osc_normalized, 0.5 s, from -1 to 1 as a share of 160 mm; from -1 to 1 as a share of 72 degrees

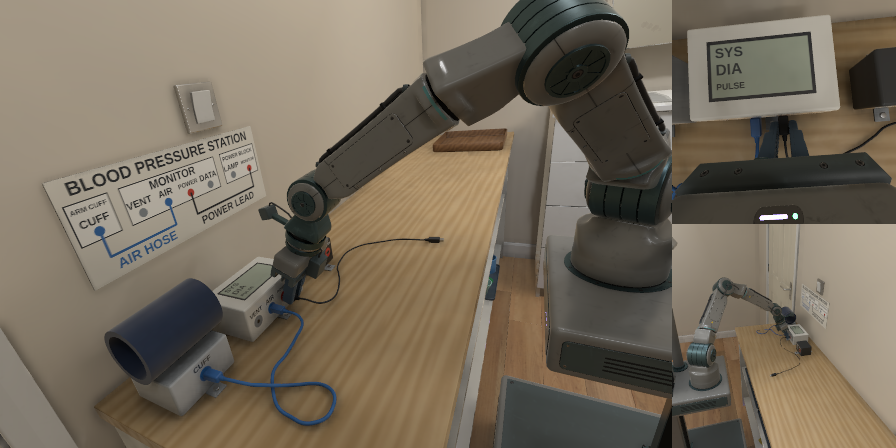R 602 298 839, 40 1 -92, 1 -100 0, 14. Base. Camera 220 728 1210, 48 -79 -39, -88 -46 -14

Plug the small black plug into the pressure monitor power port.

[-0.020, -0.003, 0.001, 0.000, -0.005, 0.000, 1.00, 0.000, 0.000, 0.000]
